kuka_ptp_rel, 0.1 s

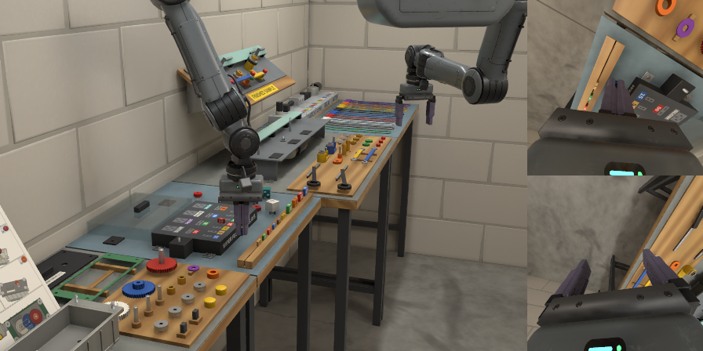R joints 13 0 -4 88 3 -101 2, 504 -218 176, 0 0 -100, 0 100 0, 94. L joints -1 84 -105 111 18 -26 69, -41 445 70, 0 0 -100, 25 97 0, 4. Torso joints 679. Base. Camera -1393 677 610, 94 -20 -29, -21 -98 0

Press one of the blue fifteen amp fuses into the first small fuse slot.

L: PTP_REL {A1 0.78, A2 1.32, A3 1.73, A4 -1.01, A5 -3.03, A6 1.99, A7 12.61}
L: GRIP(0.0)
